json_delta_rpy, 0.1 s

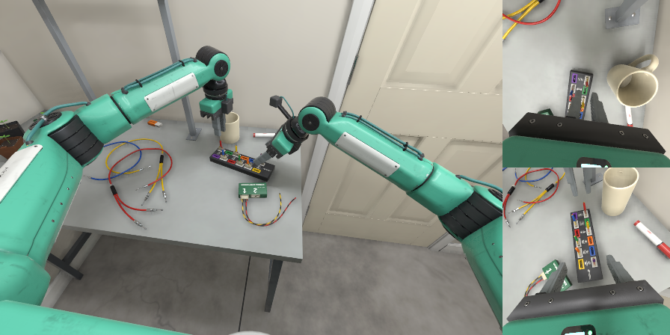R 642 47 89, 19 58 -79, 95 -31 0, 78. L 707 200 110, 0 1 -100, 95 -31 0, 18. Camera 137 12 530, 70 10 -71, 15 -99 0

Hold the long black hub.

{}
